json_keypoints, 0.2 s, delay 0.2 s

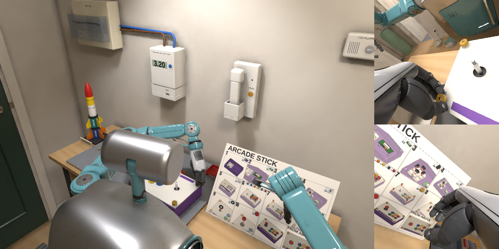R 444 -344 203, 0 0 -100, 96 -26 1, 25, tips 15 27 124, 24 67 126, 6 67 125. L 514 64 95, 0 -1 -100, 56 83 0, 13, tips 15 -32 124, 24 -61 125, 7 -61 125. Base. Camera -229 -458 842, 70 54 -46, 61 -79 -1
{"right": {"points": [443.4, -343.7, 322.9, 422.4, -338.0, 202.8, 465.6, -349.8, 203.0], "thumb": [14.7, 27.1, 124.4], "index": [23.9, 66.7, 125.8], "middle": [6.1, 67.1, 125.2]}, "left": {"points": [513.1, 64.9, 214.9, 522.9, 78.1, 94.8, 504.1, 50.5, 94.9], "thumb": [14.7, -32.3, 123.8], "index": [23.5, -60.8, 124.6], "middle": [6.5, -60.5, 124.9]}, "base": [0.0, 0.0, 0.000]}

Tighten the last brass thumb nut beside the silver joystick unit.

{"right": {"points": [442.9, -343.9, 322.8, 422.0, -338.1, 202.7, 465.0, -349.8, 202.9], "thumb": [14.9, 27.2, 124.4], "index": [23.9, 66.6, 125.8], "middle": [6.1, 67.3, 125.5]}, "left": {"points": [511.9, 64.3, 214.7, 526.0, 75.9, 94.8, 498.2, 53.2, 94.7], "thumb": [15.1, -31.1, 123.6], "index": [23.1, -63.2, 124.7], "middle": [6.4, -62.5, 124.8]}, "base": [0.0, 0.1, 0.000]}
